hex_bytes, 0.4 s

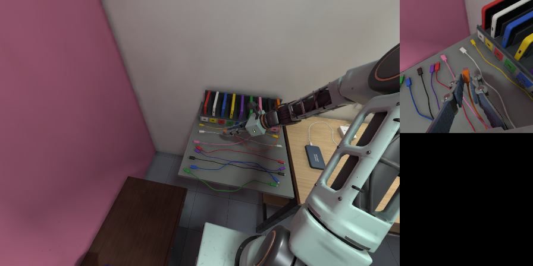R 151 593 524, -61 71 35, 49 -1 87, 15. Base. Camera 697, 0 76 65, 100 0 0

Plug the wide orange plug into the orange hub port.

6EA6D74D258A80AA6FFFF800800800
